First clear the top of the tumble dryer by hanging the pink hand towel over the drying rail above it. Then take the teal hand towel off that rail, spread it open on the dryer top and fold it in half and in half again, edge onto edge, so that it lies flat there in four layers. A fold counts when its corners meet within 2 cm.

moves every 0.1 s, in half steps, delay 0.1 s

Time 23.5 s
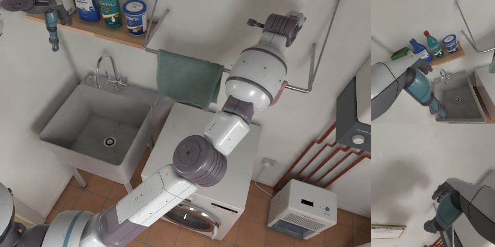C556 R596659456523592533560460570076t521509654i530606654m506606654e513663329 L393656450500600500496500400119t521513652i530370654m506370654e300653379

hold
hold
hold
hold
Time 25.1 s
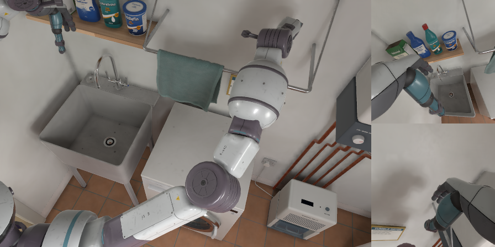C556 R591659447527588540556452567067t521514654i529602654m506602654e521665311 L397660449507599490504490401110t522507653i530377655m506376654e302655381

R457504430518494492500t500503500e572614405 L530540501476480486500t500490500i500510500m500511500
R457510430517494491500e567640427 L529546502474478485500t500490500i500510500m500511500
R458504428518496489500t500499500m500500501e555644439 L531540502475478483500t500490500i500510500m500511500
R456512424518496489500t500503500i500497500m500498500 L531544497477480484500t500489500i500511500m500511500e510518515
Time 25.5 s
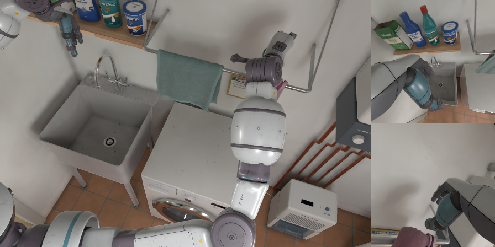C556 R583659432532579553550439561060t522517654i529597654m506598654e536688290 L404668448520595475517471406084t522494653i530390655m506390654e307659385

R452510422517494491500t500501500i501500500m500499500 L531540490477482484500t500489500i500510500m500511500e504506505
R451520428516494493500t500502499i500499500 L529540489475482483500t500497500i500501500m500501500e503512511
R452532438514496492500t500501500i500501500m500501500 L529546493472482484500t500489499i500506499m500504499
R454546448510498494500e499648527 L530552501466484483500t500501500i500502500m500502500
